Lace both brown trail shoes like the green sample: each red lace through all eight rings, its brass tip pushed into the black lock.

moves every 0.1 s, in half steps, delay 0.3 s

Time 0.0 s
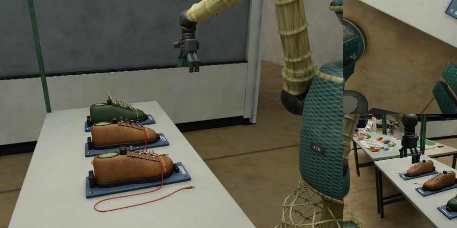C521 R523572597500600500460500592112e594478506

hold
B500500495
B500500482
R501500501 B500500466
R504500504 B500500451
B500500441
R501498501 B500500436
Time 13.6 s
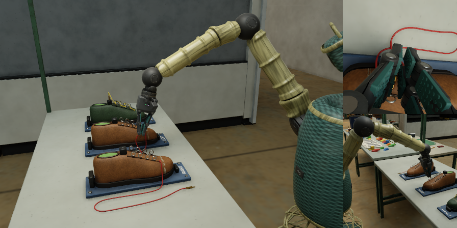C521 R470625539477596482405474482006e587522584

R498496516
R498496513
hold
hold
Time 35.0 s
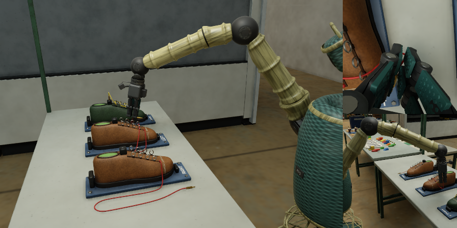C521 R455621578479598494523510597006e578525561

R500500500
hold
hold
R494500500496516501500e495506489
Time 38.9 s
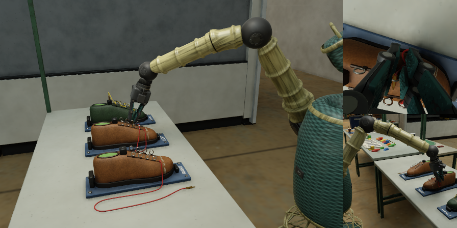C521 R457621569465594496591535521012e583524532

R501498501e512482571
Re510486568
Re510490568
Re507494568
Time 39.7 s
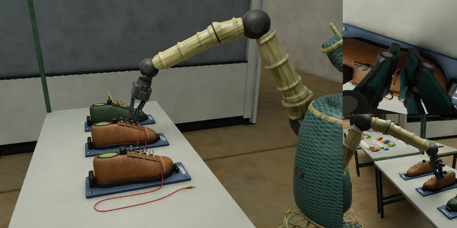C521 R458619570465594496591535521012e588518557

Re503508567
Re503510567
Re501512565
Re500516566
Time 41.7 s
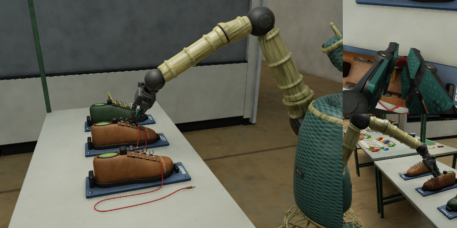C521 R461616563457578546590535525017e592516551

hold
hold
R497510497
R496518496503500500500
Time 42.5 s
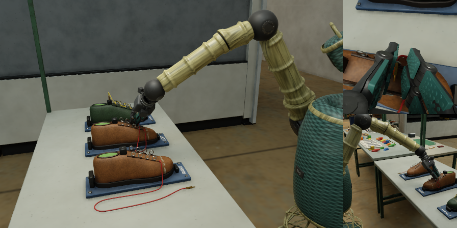C521 R461620561457572554590535526016e589519538

hold
hold
hold
R501502501497500497500
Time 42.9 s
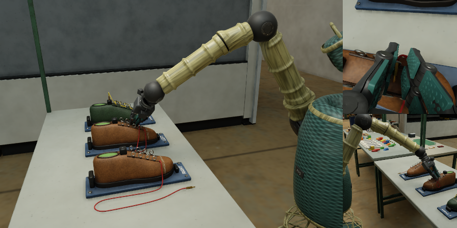C521 R460621561457571555590535526017e589519537

R503494497485494495500
R503488492470490492500
R502492487465486489500e502490639
R498502486465486489500
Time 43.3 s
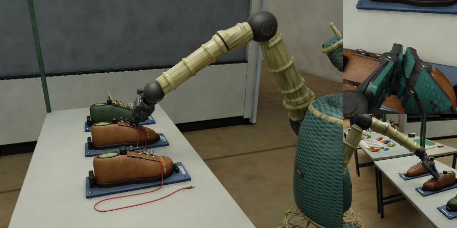C521 R460621560457572554590535526006e589519538

R499506490478492494500
R500504492
hold
R501500499500500500510
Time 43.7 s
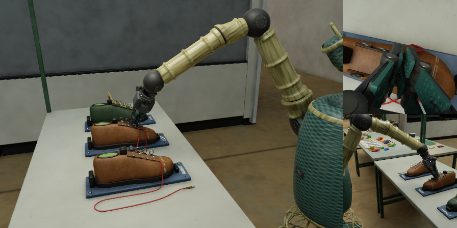C521 R460621558458585532590535526005e589517563

R501500501500500500506
R500500497500500500500
R499498496
R500500500501500501500
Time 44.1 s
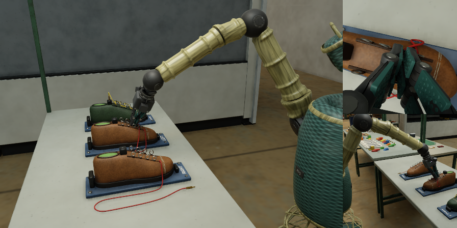C521 R460621557459586529590535526007e589518566

R498500504511504503500
R498500510524510508500
R498500510531512509500
R498500513530510508500e497508401
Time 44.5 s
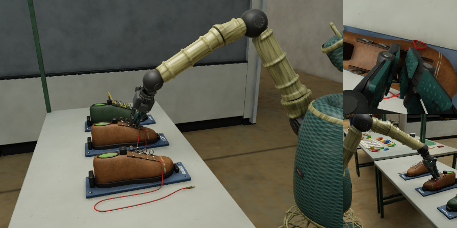C521 R460621557458586529590535526012e589518566

R498498510518506505500
hold
hold
hold
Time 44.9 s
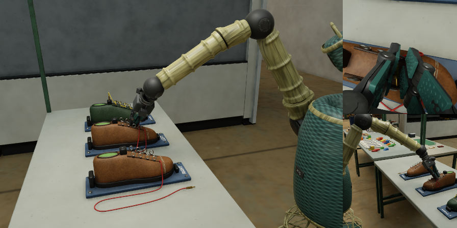C521 R460621559456576548590535526012e589518545

R500500497
hold
hold
R500500497
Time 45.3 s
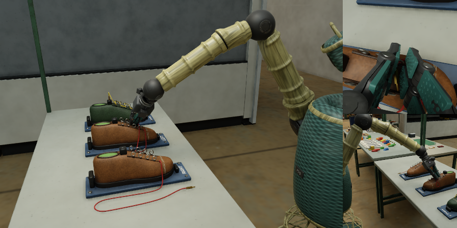C521 R460621560456575550590535526012e588518543

hold
hold
hold
hold
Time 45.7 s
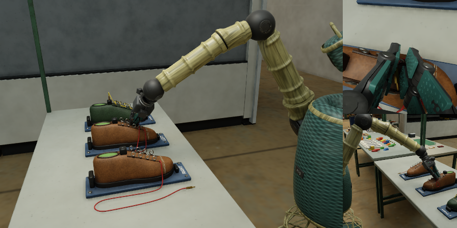C521 R460621560456575550590535526012e588519543

hold
R498502504
R497502506
R497502506
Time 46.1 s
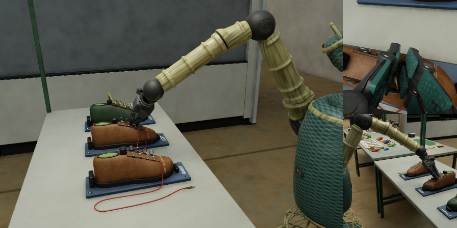C521 R460621560456575550590535526012e588519543

R498502504500502500488
R498502504
hold
hold
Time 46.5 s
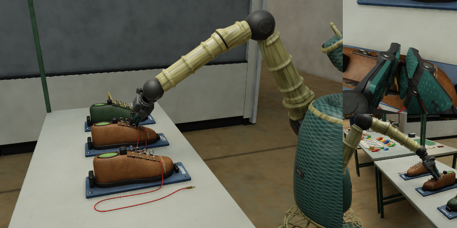C521 R459621560456575550590535526012e588519543

hold
R499496501490496498500
R500492503482492495500
R503492500
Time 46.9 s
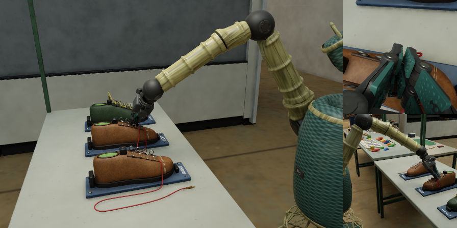C521 R459621561457575550590535526006e588519543

R503496489496498498500
R502500482492496497500
R503502486482494495500
R503504497483494497500
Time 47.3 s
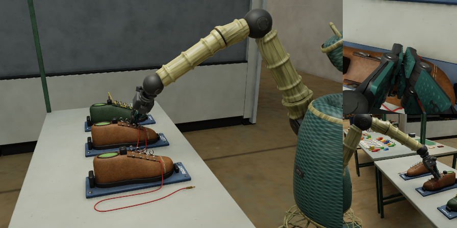C521 R459620561457580542590535526006e589517552

R500502497492496497500
R500500492
R500500497500500500510
R500500500500500500508
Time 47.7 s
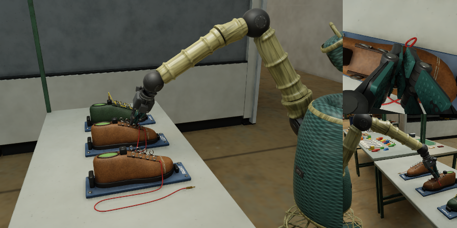C521 R460621559457584533590536526006e589517560

R501500501e500502511
R500500500
R500498500497498500500
R506486500482492495500e511498553
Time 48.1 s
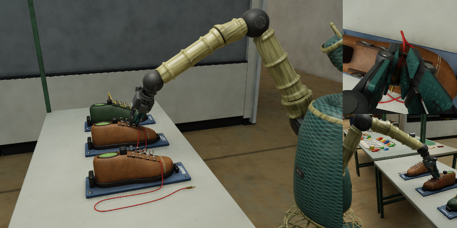C521 R460621558458585532590535526014e589517562

R510476499465486489500e516500595
R513482485459486489500e510510609
R512496461463486491508e498520596
R514500445475490494500e494518561
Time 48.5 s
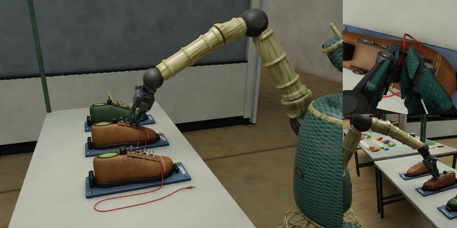C521 R460619558459588523590535526014e589518568

R517498445485494495500
R514502456489496497500
R506512469490496496500
R500514486
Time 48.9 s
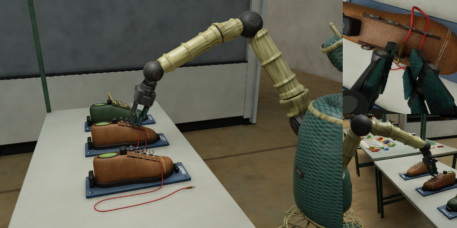C521 R463618549464593498590535526022e590520586

R497510497497500500500
R499504499499500501500
hold
hold
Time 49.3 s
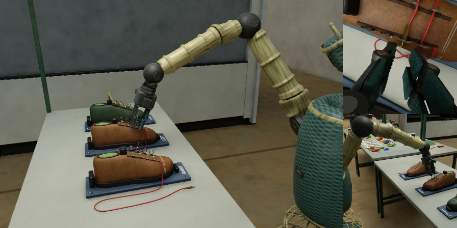C521 R465620544466594493590535526022e589522588

hold
R501498499
hold
hold
R494506500500500500492
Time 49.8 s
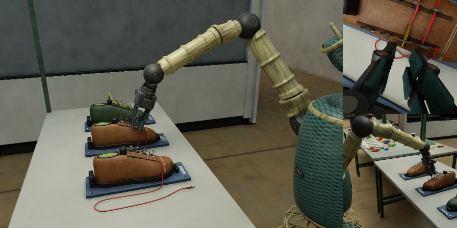C521 R464620544466594492590535526022e588522588

R489512500
R490514501
R496508501
R499502501
hold
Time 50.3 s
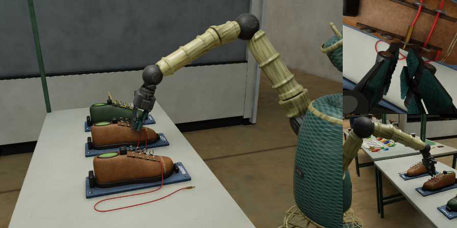C521 R463622544466594492590535526014e587523588

R500500500500500500486
hold
hold
hold
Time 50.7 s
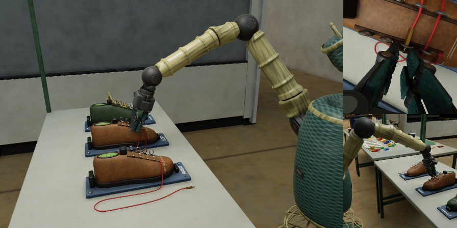C521 R463623544466594492590535526014e586523588

R500500497501502501500
R500500497507504502500
R502498496511504503500
R503496494511502503500
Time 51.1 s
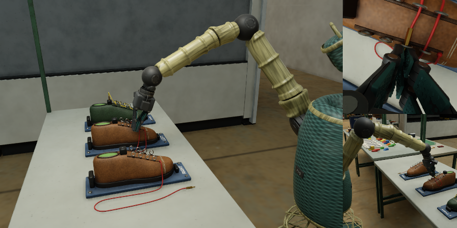C521 R463623544466594492590535526002e586523588

R504498496
R503500497500500500500
hold
hold
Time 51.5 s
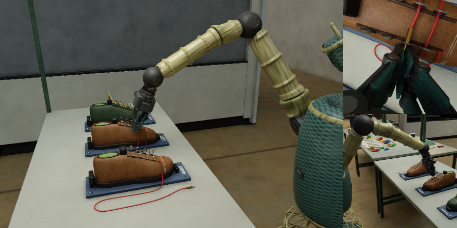C521 R463622543464593499590535526002e587521581

hold
R503498492
R506498483
R511494471e503494486
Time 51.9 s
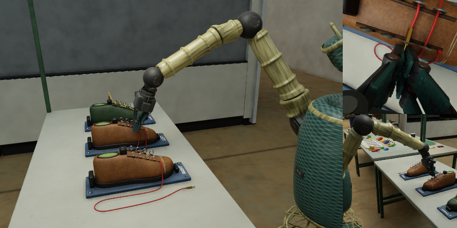C521 R463623543464593499590535526002e588521581

R515492461501498499500e505494485
R526494458500488494500e504498502
R536498457500476489500e501506524
R553508463500468486500e501508535
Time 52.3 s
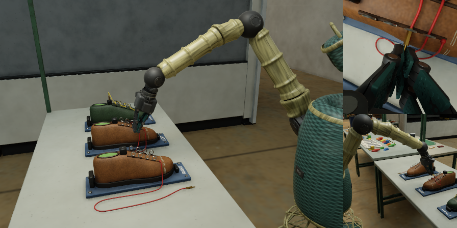C521 R465622539464593499590535526002e588520579

R569522465502466484500e503506538
R579530469505466485500e505506540
R578536478505466485500
R578544486505466485500
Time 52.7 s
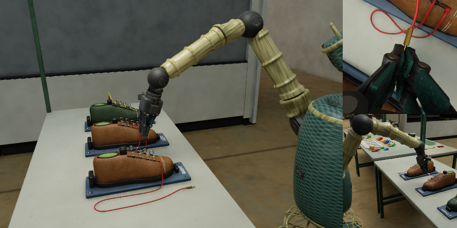C521 R473622531471595495587529540002e589520581

R578548492506466486500
R571552499507464485500e491516531
R559554504510464485500e481522529
R541554511509464486500e473524521
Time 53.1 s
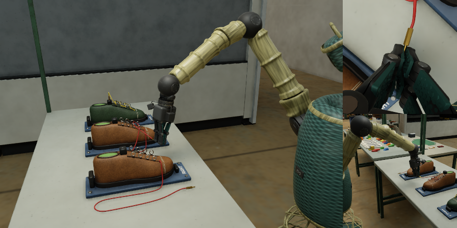C521 R492632525484598493574517565002e590521589

R521544513509468489500e470524512
R504530510509476492500
R494520508506484494500
R494510506503492497500
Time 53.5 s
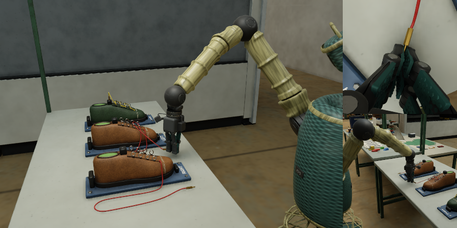C521 R503642527495600496557506582002e587525594

R500504503501498499510
hold
hold
hold
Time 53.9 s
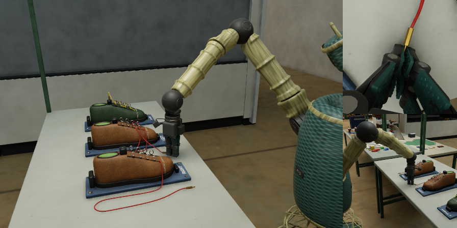C521 R503647529499600500546500589003e583528595

R497498500500500500504
R486490505501500504500
R471480513503500509500
R456480523504500510500
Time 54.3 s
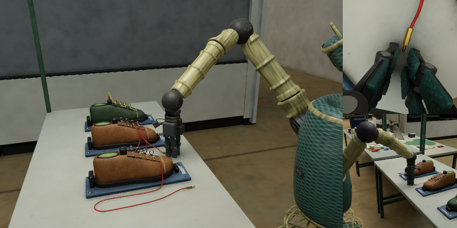C521 R503647529500600500546500589019e582528595

R444488528505500509500e490506496
R447498526505500509500e487510495
R460504522505500509500e490506493
R478500512
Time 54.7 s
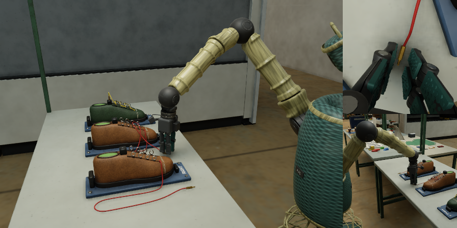C521 R495644533494600503545500589020e583528594

hold
hold
hold
R500506497
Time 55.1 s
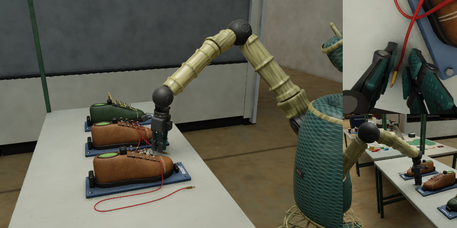C521 R488644536490599505545500589020e581529593

R499512499
R499514501500498500500
R500512500
R500508500
R501508499500498500490
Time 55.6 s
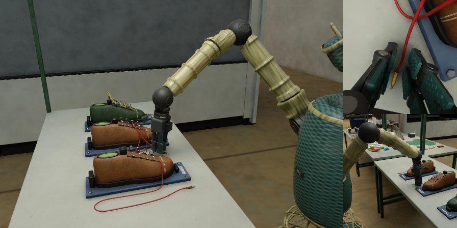C521 R488645536490599505545500589020e580529593

R501508499500498500490
R500508500500500500490
R500506500501500501491
hold
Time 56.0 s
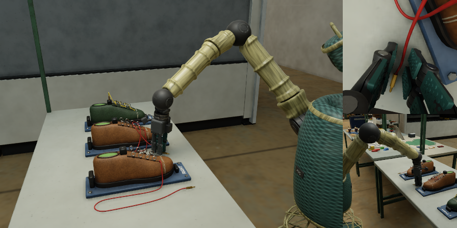C521 R488646537490599505545500590020e579530593

hold
hold
hold
R496486498500494500500
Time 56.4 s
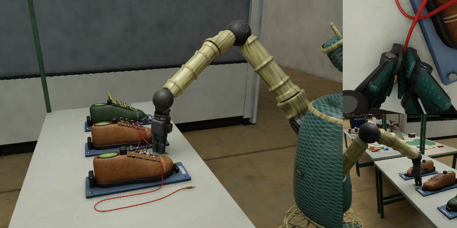C521 R488647537489599505544500590006e580530593

R490466496500482500500
R482448492503468500500e502506523
R472440491504458502500e497512525
R462442492504452502500e490518524
R456444492504452502500
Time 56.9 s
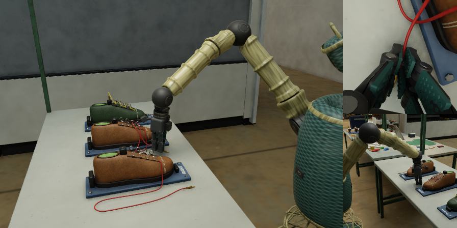C521 R487643536489599505538500593006e580530594

R451448492503452503500
R449452496503452503500
R448460500503452503500
R446464499503450503500e471534513
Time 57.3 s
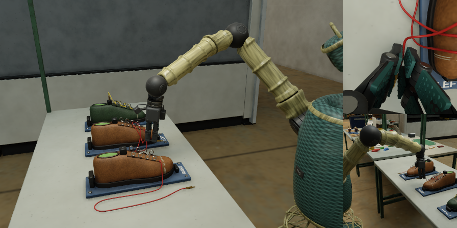C521 R479630534487599504504497600006e578533599

R450472500501450504500e470538518
R453480506501450504500e474534516
R466488508501456504500e481528515
R479496507501466504500e487522515
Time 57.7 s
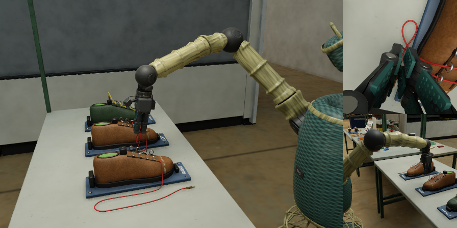C521 R467621534484599500467495594006e572540601

R491500505501482501500
R499500501500494500500
hold
R501498499
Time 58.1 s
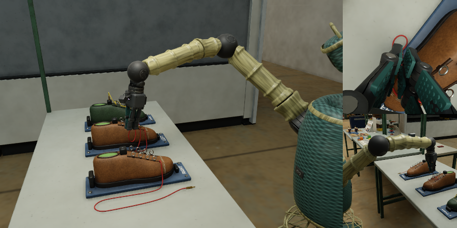C521 R459618535483598496438492578006e568546604

R499498499501498501500
R493500496504482502500
R489502491507466504500
R488504490510452507500
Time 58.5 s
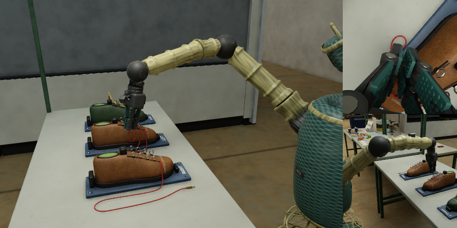C521 R459618536483598495436492577006e568547605

R490502493512444510500e491516511
R494502494511442512500e495518521
R499502496511440512500e501516527
R504502499510440513500
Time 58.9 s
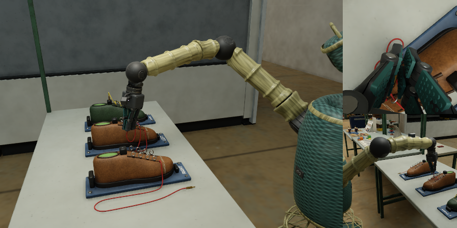C521 R457618534481598496420487558006e566548604

R508502503507442513500
R511502506504446513500
R513502507503452511500e512528550
R511502506501462510500
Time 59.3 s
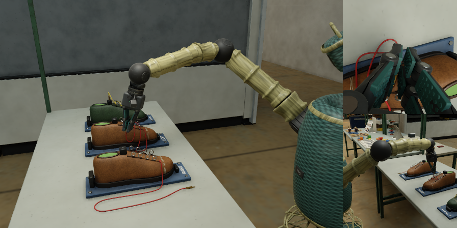C521 R456619533474596494404475516006e566552610

R508502506501472507500
R503498509500486503500
R498498513
R497498517
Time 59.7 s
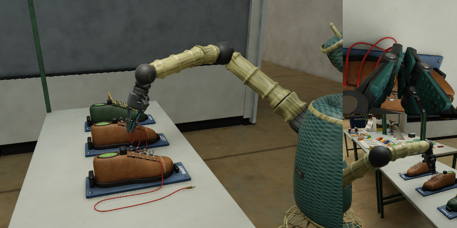C521 R459619535469594486408466480006e568557620

R498500513
R500498506
R499498499
hold
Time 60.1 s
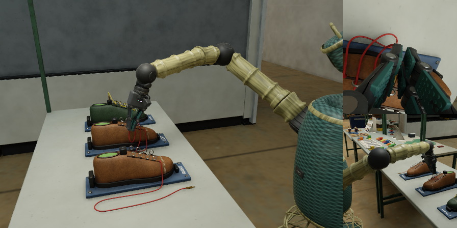C521 R459619538469594484410465474006e569558623

hold
hold
R498500504
R498500510
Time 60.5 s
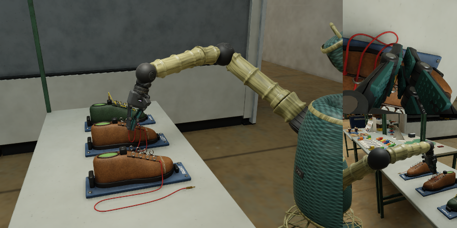C521 R458619538469594484410465475006e569558623

R497498517501496501500
R497498523501492501500
R497500520501492501500
R498502513501494501500
R498500504
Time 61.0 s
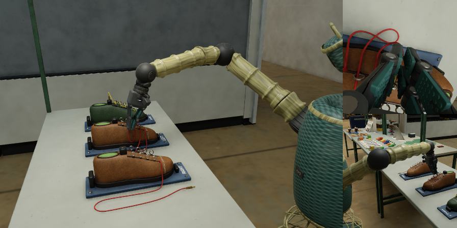C521 R458619540468593484410465473006e570559624

R499500501501500499510
R500500503501500499506
hold
hold
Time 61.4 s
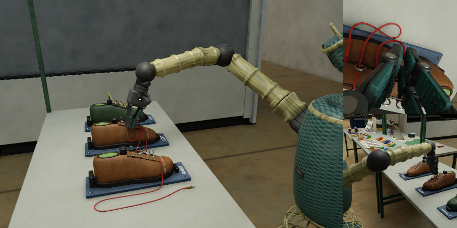C521 R457619543468593483412464469006e570560626

R500498503
R506486503e503500506
R508474503499500501504
R510472507489496497500
